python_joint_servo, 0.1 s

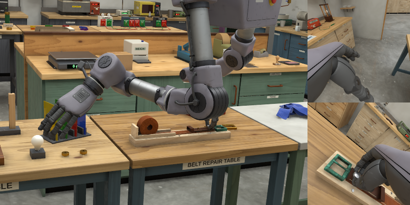R joints 15 23 52 32 -105 -167, 302 -459 58, 1 1 -100, -88 48 -1, 16, tips 14 31 124, 22 62 126, 5 63 125, -12 43 56, -28 40 51. L joints -23 6 119 -38 -80 115, 328 412 247, 48 9 -87, 17 -98 0, 96, tips 15 12 123, 26 -105 124, 5 -106 125, -16 -106 122, -40 -102 103. Torso joints 723. Base. Camera -661 1327 682, 56 -79 -26, -80 -59 6
right.servo_j([0.256, 0.396, 0.912, 0.567, -1.838, -2.910])
right.gripper.move(0.016)
right.move_thumb(0.014, 0.031, 0.124)
right.move_index(0.022, 0.062, 0.126)
right.move_middle(0.005, 0.063, 0.125)
right.move_ring(-0.012, 0.043, 0.056)
right.move_little(-0.028, 0.040, 0.051)
left.servo_j([-0.408, 0.097, 2.075, -0.667, -1.389, 2.000])
left.gripper.move(0.096)
left.move_thumb(0.015, 0.012, 0.123)
left.move_index(0.026, -0.105, 0.124)
left.move_middle(0.005, -0.106, 0.125)
left.move_ring(-0.016, -0.106, 0.122)
left.move_little(-0.040, -0.102, 0.103)
torso.move(0.723)
base.move(0.000, 0.000, 0.000)

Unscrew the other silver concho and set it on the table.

right.servo_j([0.262, 0.366, 0.910, 0.465, -1.851, -3.008])
right.gripper.move(0.002)
right.move_thumb(0.016, 0.042, 0.121)
right.move_index(0.021, 0.053, 0.123)
right.move_middle(0.005, 0.057, 0.123)
right.move_little(-0.027, 0.040, 0.051)
left.servo_j([-0.407, 0.097, 2.075, -0.666, -1.389, 1.999])
